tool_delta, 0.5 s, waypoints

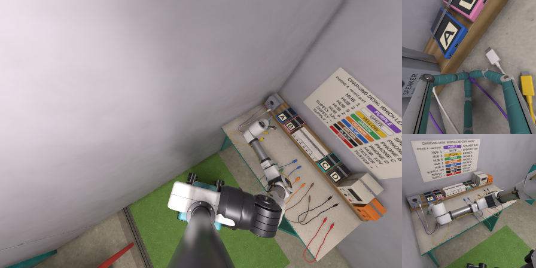R 516 1131 546, 57 66 49, -50 75 -43, 5, tips 0 -8 198, 9 2 199, -9 2 199. Base. Camera 1143, 0 93 36, 100 0 0

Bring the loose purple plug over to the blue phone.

R500489481500500500495t500500500i496501499m504500499 B500500500
